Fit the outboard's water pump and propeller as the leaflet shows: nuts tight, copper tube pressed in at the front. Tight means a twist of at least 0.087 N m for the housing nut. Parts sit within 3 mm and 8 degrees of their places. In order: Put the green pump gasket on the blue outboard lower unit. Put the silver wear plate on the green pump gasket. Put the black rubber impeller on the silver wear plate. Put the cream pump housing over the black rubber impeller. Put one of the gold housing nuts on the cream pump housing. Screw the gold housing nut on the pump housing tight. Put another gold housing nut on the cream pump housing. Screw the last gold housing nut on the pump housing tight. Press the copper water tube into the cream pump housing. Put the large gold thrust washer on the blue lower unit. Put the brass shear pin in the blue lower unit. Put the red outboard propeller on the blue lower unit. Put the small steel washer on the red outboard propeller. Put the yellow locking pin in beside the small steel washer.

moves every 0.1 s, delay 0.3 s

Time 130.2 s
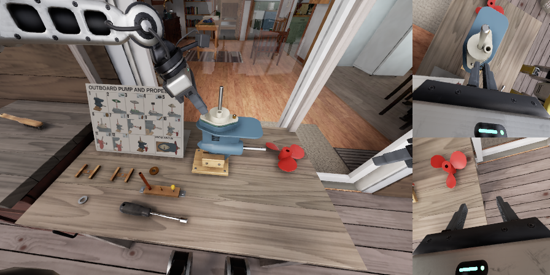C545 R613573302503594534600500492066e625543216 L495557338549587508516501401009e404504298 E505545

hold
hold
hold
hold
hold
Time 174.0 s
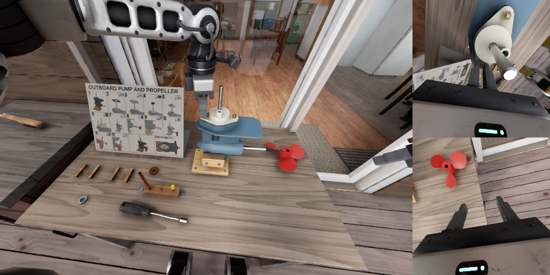C545 R613573302503594534600500492066e625543216 L493565341500600500499500400009e431502306 E505545

L500500501500513500500
L500500500
hold
L500500500501500500510
L500500500501500500506
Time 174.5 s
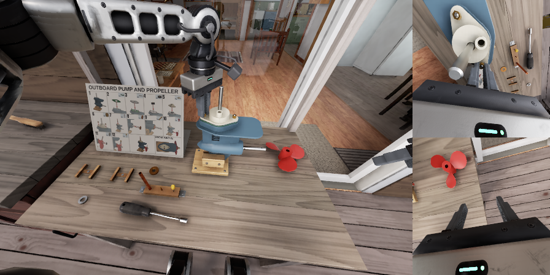C545 R613573302503594534600500492066e625543216 L494565342500600500432500426010e430506308 E505545

L500500500500500500500
hold
hold
hold
L500485500e502490497
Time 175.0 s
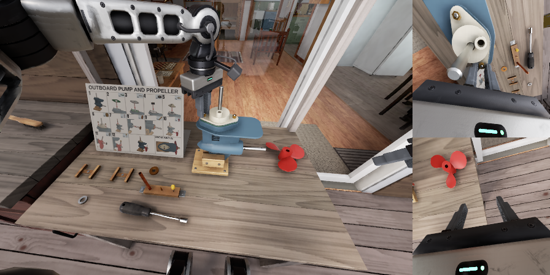C545 R613573302503594534600500492066e625543216 L494565342500600500432500426016e430506308 E505545

L499472500
L495471498499502499500
L489482496496504499524
L478500493494507498500
L469517487493510496500
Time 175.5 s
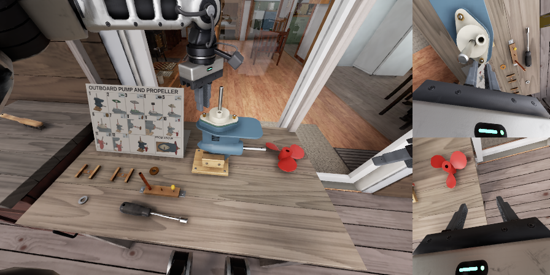C545 R613574303503594534600500492066e624543216 L493558342500600500432500427016e430503307 E505545

L461529482492512495500
L458534478492512495500
L458536475493511495500
L458536472494510495500e457519481
L458535470495509496500e457519476
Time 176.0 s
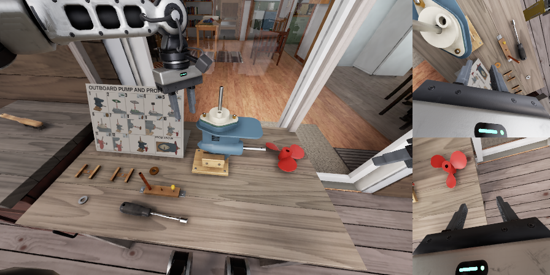C545 R613574302503594534600500492066e625543216 L478564335506599488420497439040e416507305 E505545

L459533468497507497500e458520472
L460532466498506498500e463518470
L463530466498506498500
L472527471499504499500
L481523480500503500500
